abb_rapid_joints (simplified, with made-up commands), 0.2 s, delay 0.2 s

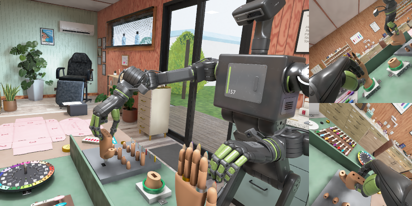R joints 73 35 -70 89 46 -76 54, 609 -164 956, 1 -1 -100, 100 -3 1, 21, tips 15 29 124, 23 64 125, 5 64 125, -10 40 59, -21 40 53. L joints 37 68 -72 135 -29 -49 93, 451 176 940, 63 -19 -75, -72 21 -66, 8, tips 15 -36 124, 21 -58 125, 4 -58 125, -12 -58 122, -28 -60 109. Torso joints 424. Camera 858 461 1218, -57 -80 -21, -82 57 6
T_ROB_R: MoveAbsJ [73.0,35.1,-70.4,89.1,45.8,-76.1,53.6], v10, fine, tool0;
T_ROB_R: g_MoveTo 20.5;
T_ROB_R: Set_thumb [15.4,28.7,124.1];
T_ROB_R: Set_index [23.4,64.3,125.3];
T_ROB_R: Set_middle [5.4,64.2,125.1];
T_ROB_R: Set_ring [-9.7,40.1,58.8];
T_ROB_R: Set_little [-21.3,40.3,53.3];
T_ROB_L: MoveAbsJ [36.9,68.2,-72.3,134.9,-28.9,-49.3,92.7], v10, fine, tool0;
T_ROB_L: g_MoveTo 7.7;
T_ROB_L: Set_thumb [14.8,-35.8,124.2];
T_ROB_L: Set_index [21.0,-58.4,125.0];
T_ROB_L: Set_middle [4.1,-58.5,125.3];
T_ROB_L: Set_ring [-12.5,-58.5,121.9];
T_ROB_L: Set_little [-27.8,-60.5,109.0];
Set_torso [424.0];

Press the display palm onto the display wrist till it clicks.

T_ROB_R: MoveAbsJ [74.8,27.9,-71.0,94.3,43.4,-85.5,62.3], v300, fine, tool0;
T_ROB_R: g_MoveTo 6.0;
T_ROB_R: Set_thumb [19.1,60.0,111.1];
T_ROB_R: Set_index [21.8,48.3,119.3];
T_ROB_R: Set_middle [5.2,48.6,118.0];
T_ROB_R: Set_ring [-9.7,41.8,55.9];
T_ROB_R: Set_little [-21.2,41.2,51.9];
T_ROB_L: MoveAbsJ [36.8,68.1,-72.4,134.8,-29.1,-49.3,92.8], v10, fine, tool0;
T_ROB_L: g_MoveTo 7.5;
T_ROB_L: Set_thumb [14.6,-35.5,123.7];
T_ROB_L: Set_index [21.0,-58.5,125.0];
T_ROB_L: Set_middle [4.1,-58.4,125.9];
